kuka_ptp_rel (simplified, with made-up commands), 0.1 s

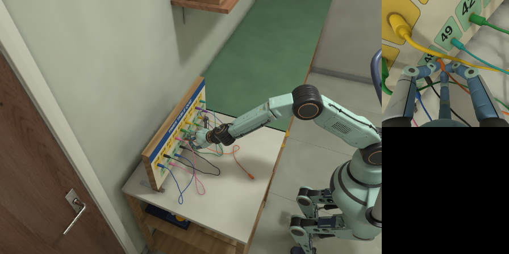R joints -19 40 80 -84 24 -96, 720 151 91, 75 -14 -65, -66 -15 -73, 8, tips 0 -19 146, 8 2 145, -8 3 144. Torso joints 193. Base. Camera 259 963 1198, 33 -59 -73, -90 -43 -6

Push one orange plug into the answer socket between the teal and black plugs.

PTP_REL {A1 0.17, A2 0.60, A3 -1.33, A4 1.64, A5 -0.05, A6 -1.88}
GRIP(0.0)
